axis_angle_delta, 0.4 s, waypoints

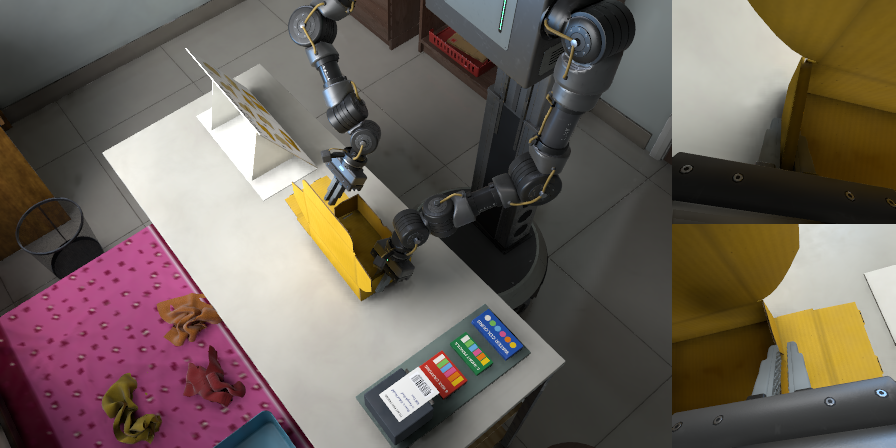R 505 -81 94, 60 1 -80, 0 -100 -1, 10. L 534 178 21, 49 0 -87, 1 -100 0, 9. Base. Camera 962 822 1522, -25 -48 -84, -83 55 -7

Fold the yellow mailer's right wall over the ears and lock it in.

right position: -0.7 -6.4 -3.5; rotation: 0.05 1.00 0.08 9.2; gripper: 0.0
left position: 0.1 4.6 -0.3; rotation: 0.18 -0.98 -0.12 1.2; gripper: 0.0
base: 0.0 0.0 0.0
